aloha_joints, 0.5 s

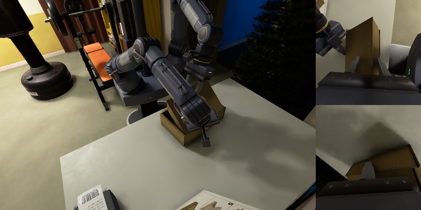R joints -28 66 -42 47 45 89 19, 593 2 65, -21 44 -87, -37 -86 -35, 0. L joints -60 34 -51 91 29 64 96, 468 11 164, 9 -37 -93, -99 -10 -5, 50. Torso joints 362. Base. Camera 905 -318 611, -67 26 -69, 44 89 -9
[-1.039, 0.592, -0.894, 1.582, 0.508, 1.116, 1.682, 0.46, -0.489, 1.158, -0.729, 0.819, 0.789, 1.558, 0.330, 0.00, 0.362, 0.000, 0.000, 0.000]

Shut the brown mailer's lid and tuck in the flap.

[-1.250, 0.482, -0.928, 1.977, 0.472, 0.512, 1.601, 0.45, -0.489, 1.160, -0.730, 0.828, 0.792, 1.561, 0.327, 0.00, 0.361, 0.000, 0.000, 0.000]
